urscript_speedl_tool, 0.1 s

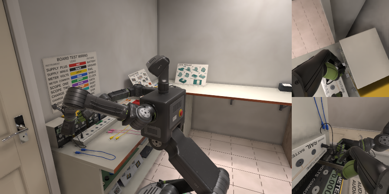R -455 536 1112, -80 59 13, -18 -3 -98, 13, tips 15 27 124, 15 66 125, 7 44 74, -9 40 66, -21 39 59. L -510 583 1057, -10 68 73, 31 -67 67, 0, tips 15 -37 123, 16 -57 126, 7 -45 63, -10 -43 56, -22 -42 51. Base. Camera 665, -1 32 95, 100 2 0

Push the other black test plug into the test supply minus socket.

speedl(in_tool([0.000, 0.000, 0.000, 0.00, 0.00, 0.00]), a=5) # right
rq_move(221) # right
set_thumb([0.000, 0.000, 0.000]) # right
set_index([0.000, 0.000, 0.000]) # right
set_middle([0.000, 0.000, 0.000]) # right
set_ring([0.000, 0.000, 0.000]) # right
set_little([0.000, 0.000, 0.000]) # right
speedl(in_tool([-0.003, 0.009, 0.011, 0.00, 0.00, 0.00]), a=5) # left
rq_move(255) # left
set_thumb([0.000, 0.000, 0.000]) # left
set_index([0.000, 0.000, 0.000]) # left
set_middle([0.000, 0.000, 0.000]) # left
set_ring([0.000, 0.000, 0.000]) # left
set_little([0.000, 0.000, 0.000]) # left
set_base([0.000, 0.000, 0.00])
